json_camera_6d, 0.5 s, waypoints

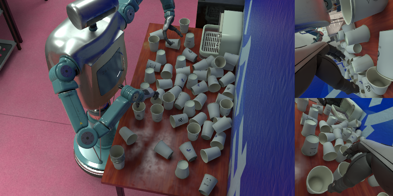R -7 16 1867, -4 48 87, 84 -46 29, 87, tips 15 -4 124, 21 97 125, 4 98 125. L 170 -355 2182, 61 79 2, 70 -56 44, 82, tips 15 2 124, 21 -95 126, 4 -95 126. Base. Camera 1614, -3 -62 -78
{"right": {"position": [-0.007, 0.016, 1.867], "rotation": [-0.547, -0.741, 0.389, 0.836, -0.464, 0.291], "gripper": 0.087, "thumb": [0.015, -0.004, 0.124], "index": [0.021, 0.097, 0.125], "middle": [0.004, 0.098, 0.125]}, "left": {"position": [0.170, -0.355, 2.182], "rotation": [-0.355, 0.256, 0.899, 0.705, -0.559, 0.437], "gripper": 0.082, "thumb": [0.015, 0.002, 0.124], "index": [0.021, -0.095, 0.126], "middle": [0.004, -0.095, 0.126]}, "base": [0.000, 0.000, 0.000]}

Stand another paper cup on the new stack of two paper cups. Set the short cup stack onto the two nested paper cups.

{"right": {"position": [-0.046, 0.029, 1.895], "rotation": [-0.765, -0.492, 0.416, 0.643, -0.612, 0.459], "gripper": 0.086, "thumb": [0.015, -0.003, 0.124], "index": [0.021, 0.097, 0.125], "middle": [0.004, 0.098, 0.125]}, "left": {"position": [0.238, -0.316, 2.189], "rotation": [-0.545, 0.186, 0.817, 0.577, -0.624, 0.527], "gripper": 0.082, "thumb": [0.015, 0.001, 0.125], "index": [0.021, -0.095, 0.126], "middle": [0.004, -0.095, 0.126]}, "base": [0.000, 0.000, 0.000]}
